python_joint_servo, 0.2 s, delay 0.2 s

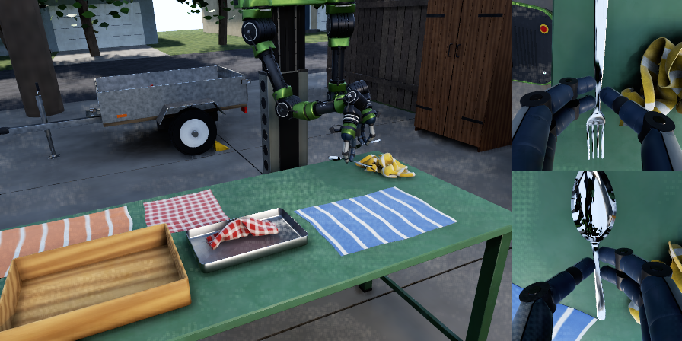R joints -26 21 87 -39 -96 -110, 581 -57 86, 0 0 -100, -61 79 0, 2, tips 0 -10 145, 12 9 146, -12 10 146. L joints -18 -7 123 -15 -78 -158, 454 128 92, 1 0 -100, 100 9 1, 3, tips 0 12 146, 12 -10 146, -12 -7 146. Torso joints 638. Base. Camera 1813 -954 673, -86 34 -39, 39 92 -5
right.servo_j([-0.450, 0.361, 1.518, -0.686, -1.676, -1.928])
right.gripper.move(0.002)
right.move_thumb(0.000, -0.010, 0.145)
right.move_index(0.012, 0.009, 0.146)
right.move_middle(-0.012, 0.010, 0.146)
left.servo_j([-0.323, -0.125, 2.141, -0.270, -1.360, -2.764])
left.gripper.move(0.003)
left.move_thumb(0.000, 0.012, 0.146)
left.move_index(0.012, -0.010, 0.146)
left.move_middle(-0.012, -0.007, 0.146)
torso.move(0.638)
base.move(0.000, 0.000, 0.000)

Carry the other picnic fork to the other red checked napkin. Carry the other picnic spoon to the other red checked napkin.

right.servo_j([-0.454, 0.253, 1.678, -0.611, -1.566, -2.148])
right.gripper.move(0.000)
right.move_thumb(0.000, -0.004, 0.143)
right.move_index(0.012, 0.004, 0.144)
right.move_middle(-0.012, 0.005, 0.145)
left.servo_j([-0.278, -0.129, 2.161, -0.260, -1.374, -2.781])
left.gripper.move(0.000)
left.move_thumb(0.000, 0.006, 0.144)
left.move_index(0.012, -0.005, 0.145)
left.move_middle(-0.012, -0.002, 0.144)
